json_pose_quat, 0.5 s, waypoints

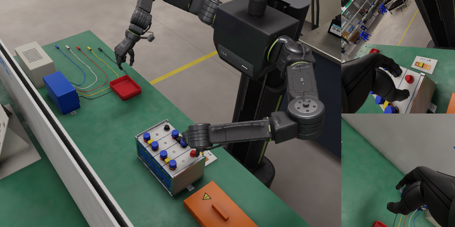R 466 -286 269, 0 0 -100, 100 1 0, 21, tips 13 16 105, 13 62 105, 5 36 62, -8 34 56, -18 33 50. L 473 180 190, 0 1 -100, 50 87 1, 37, tips 12 -15 104, 20 -64 105, 5 -64 106, -9 -34 55, -18 -33 50. Base. Camera 959 684 1055, -42 -57 -71, -80 60 0
{"right": {"position": [0.466, -0.286, 0.269], "rotation": [0.000, 0.704, 0.710, -0.001], "gripper": 0.021, "thumb": [0.013, 0.016, 0.105], "index": [0.013, 0.062, 0.105], "middle": [0.005, 0.036, 0.062], "ring": [-0.008, 0.034, 0.056], "little": [-0.018, 0.033, 0.050]}, "left": {"position": [0.473, 0.180, 0.190], "rotation": [0.001, 0.258, 0.966, 0.005], "gripper": 0.037, "thumb": [0.012, -0.015, 0.104], "index": [0.020, -0.064, 0.105], "middle": [0.005, -0.064, 0.106], "ring": [-0.009, -0.034, 0.055], "little": [-0.018, -0.033, 0.050]}, "base": [0.000, 0.000, 0.000]}

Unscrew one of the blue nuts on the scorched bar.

{"right": {"position": [0.465, -0.287, 0.268], "thumb": [0.012, 0.016, 0.105], "index": [0.013, 0.062, 0.106], "ring": [-0.009, 0.034, 0.056]}, "left": {"position": [0.460, 0.102, 0.173], "rotation": [0.000, 0.593, 0.805, 0.002], "gripper": 0.036}}
